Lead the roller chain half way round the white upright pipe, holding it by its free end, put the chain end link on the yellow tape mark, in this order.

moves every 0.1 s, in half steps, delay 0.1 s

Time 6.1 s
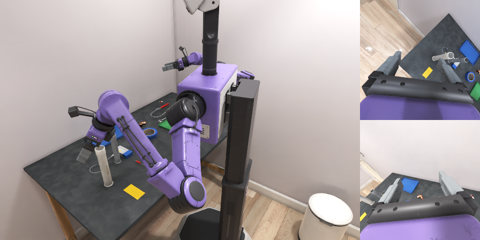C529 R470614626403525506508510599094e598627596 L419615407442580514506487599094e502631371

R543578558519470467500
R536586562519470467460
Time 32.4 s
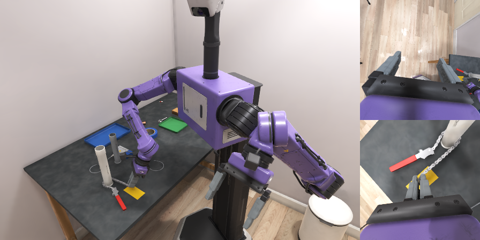C529 R436700450455588484466500594009e429626532 L525615342453580464427487567094e605632383

R504538501499500504500
R502534501
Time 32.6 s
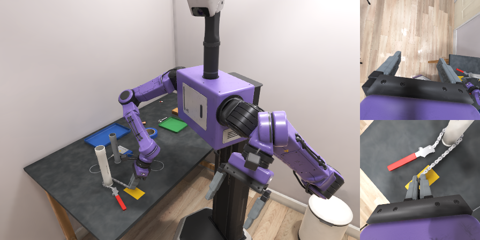C529 R437704450454587484466500594009e430627531 L525615342453580464427487567094e605632383

R500528500
R500518500
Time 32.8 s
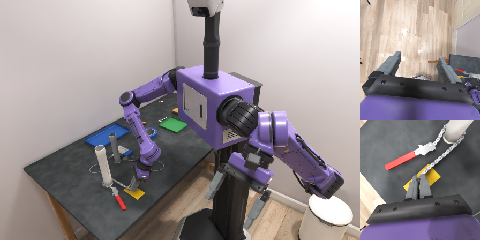C529 R437707450453587484466500594009e430629530 L525615342453580464427487567094e605632383

hold
hold
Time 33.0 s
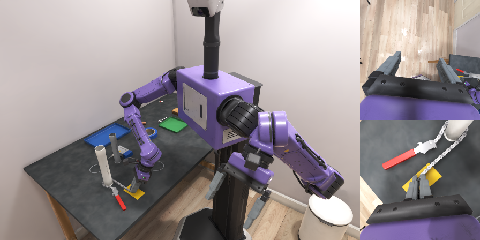C529 R437709450453587483466500594009e431630530 L525615342453580464427487567094e605632383

hold
R501500502500500500515
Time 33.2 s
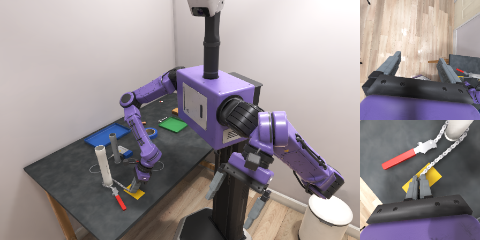C529 R437709450453587483466500594009e431630530 L525615342453580464427487567094e605632383

hold
R500500500
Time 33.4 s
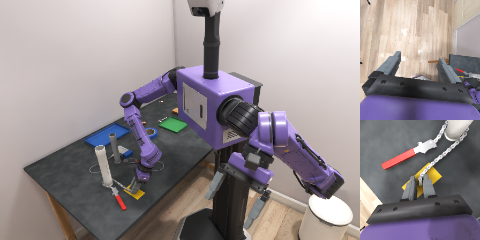C529 R437709450453587483466500594024e431630530 L525615342453580464427487567094e605632383

hold
R502490499
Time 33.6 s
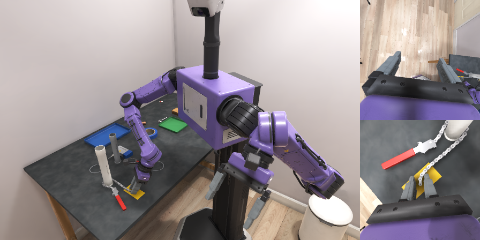C529 R437709450453587483466500594024e431630530 L525615342453580464427487567094e605632383

R505470503
R509446503e492480507
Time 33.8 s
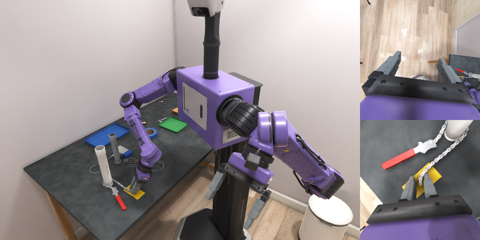C529 R437709450453587483466500594024e431630530 L525615342453580464427487567094e605632383

R514424504
R518408505
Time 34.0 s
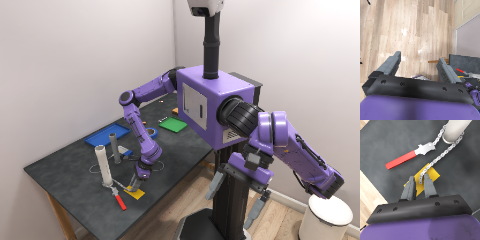C529 R438704450453587483466500594024e430628531 L525615342453580464427487567094e605632383

R519396507
R519398507
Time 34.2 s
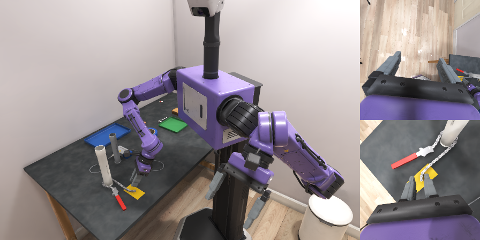C529 R440696451453587483466500594024e429625531 L525615342453580464427487567094e605632383

R517412507
R512438507
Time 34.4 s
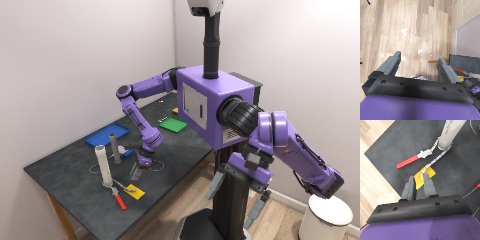C529 R441689451453587483466500594024e427620532 L525615342452580464427487567094e605632383

R507466504
hold
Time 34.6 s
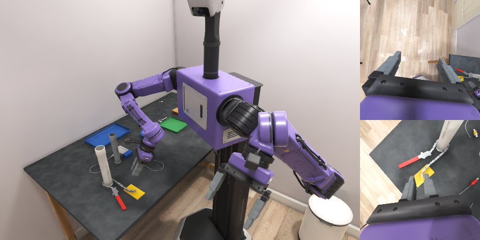C529 R442682452453587483466500594024e426617532 L525615342452580464427487567094e605632383

R500498500
hold
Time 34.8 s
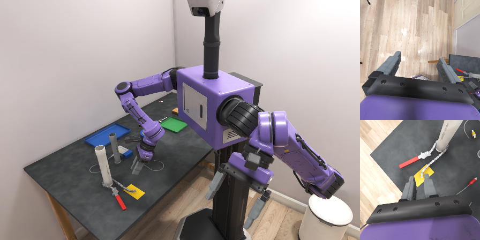C529 R443681452453587483466500594024e426616531 L525615342452580464427487567094e605632383

hold
hold
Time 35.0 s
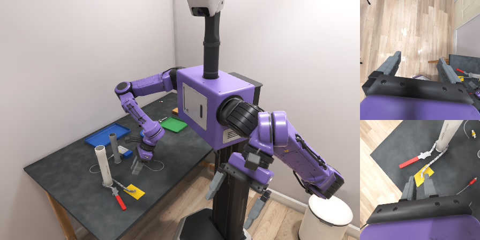C529 R443681452453587483466500594024e426616531 L525615342453580464427487567094e605632383

hold
hold
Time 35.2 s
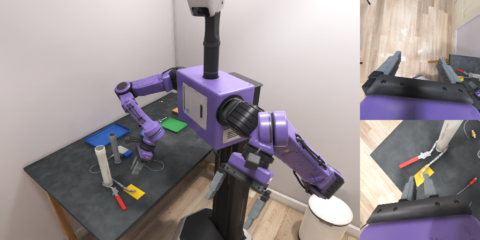C529 R443681452453587483466500594024e426616531 L525615342453580464427487567094e605632383

hold
hold
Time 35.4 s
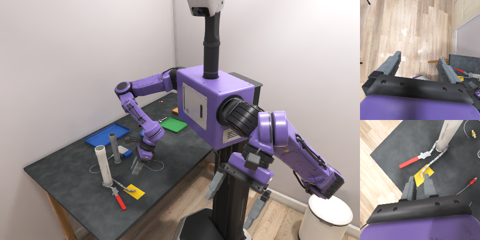C529 R443681452453587483466500594024e426616531 L525615342453580464427487567094e605632383

hold
hold
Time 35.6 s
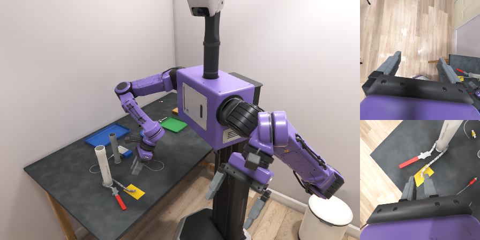C529 R443681452453587483466500594024e426616531 L525615342453580464427487567094e605632383

done
